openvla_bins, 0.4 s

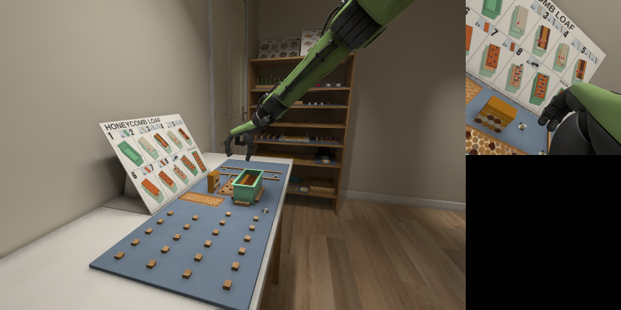R 21 0 792, -8 91 40, -87 -26 42, 56, tips 15 11 125, 24 83 126, 7 83 125, -10 40 66. Base. Camera 330, -1 -97 -25

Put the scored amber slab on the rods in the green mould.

106 133 138 152 193 168 162 128 128 128 128 128 128 128 128 128 128 128 128 128 128 128
